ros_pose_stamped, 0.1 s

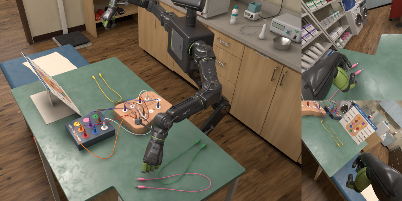R 404 -428 1109, -1 1 -100, 81 58 0, 11, tips 17 28 107, 17 66 108, 6 43 74, -10 40 66, -21 39 60. L 541 670 972, 24 -13 -96, -47 -88 0, 9, tips 17 -30 106, 18 -65 108, 6 -44 74, -10 -40 66, -22 -39 60. Base. Camera 806 1438 1989, -28 -73 -62, -94 35 1
right_pose: {position: {x: 0.4037, y: -0.4281, z: 1.1092}, orientation: {x: -0.457, y: -0.889, z: -0.002, w: 0.005}}
right_gripper: {position: 0.0113}
right_thumb: {thumb_x: 0.0172, thumb_y: 0.0284, thumb_z: 0.1067}
right_index: {index_x: 0.0175, index_y: 0.0660, index_z: 0.1077}
right_middle: {middle_x: 0.0061, middle_y: 0.0434, middle_z: 0.0740}
right_ring: {ring_x: -0.0099, ring_y: 0.0404, ring_z: 0.0663}
right_little: {little_x: -0.0210, little_y: 0.0391, little_z: 0.0596}
left_pose: {position: {x: 0.5413, y: 0.6699, z: 0.9724}, orientation: {x: 0.961, y: -0.239, z: 0.131, w: 0.033}}
left_gripper: {position: 0.0094}
left_thumb: {thumb_x: 0.0175, thumb_y: -0.0297, thumb_z: 0.1065}
left_index: {index_x: 0.0177, index_y: -0.0648, index_z: 0.1076}
left_middle: {middle_x: 0.0065, middle_y: -0.0435, middle_z: 0.0744}
left_ring: {ring_x: -0.0098, ring_y: -0.0402, ring_z: 0.0662}
left_little: {little_x: -0.0216, little_y: -0.0391, little_z: 0.0599}
base: {forward: 0.0000, left: 0.0000, turn_left: 0.000}

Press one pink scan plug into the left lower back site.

right_pose: {position: {x: 0.4037, y: -0.4282, z: 1.1091}, orientation: {x: -0.457, y: -0.889, z: -0.002, w: 0.005}}
right_thumb: {thumb_x: 0.0171, thumb_y: 0.0281, thumb_z: 0.1064}
right_index: {index_x: 0.0171, index_y: 0.0665, index_z: 0.1077}
right_middle: {middle_x: 0.0058, middle_y: 0.0438, middle_z: 0.0735}
right_little: {little_x: -0.0212, little_y: 0.0392, little_z: 0.0595}
left_pose: {position: {x: 0.5390, y: 0.6750, z: 0.9380}, orientation: {x: 0.965, y: -0.209, z: 0.156, w: 0.035}}
left_index: {index_x: 0.0172, index_y: -0.0650, index_z: 0.1080}
left_middle: {middle_x: 0.0065, middle_y: -0.0435, middle_z: 0.0745}
left_ring: {ring_x: -0.0098, ring_y: -0.0402, ring_z: 0.0663}
left_little: {little_x: -0.0214, little_y: -0.0392, little_z: 0.0600}
